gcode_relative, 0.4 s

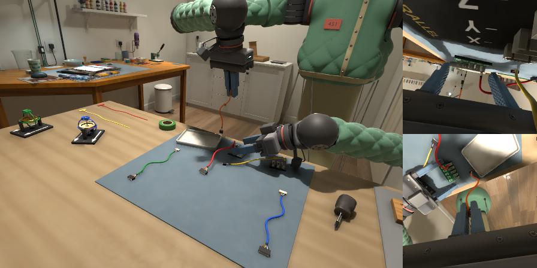R 764 -171 176, -25 4 -97, -12 -99 -2, 5. L 780 -110 27, 4 -87 -49, 100 5 0, 72. Camera 1342 119 338, -75 -50 -43, -58 81 6

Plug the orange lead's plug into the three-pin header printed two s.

T1 G91 G1 X0.0 Y0.4 Z0.1 A0.0 B0.0 C0.0 S0.0
T2 G91 G1 X0.8 Y-12.6 Z-10.0
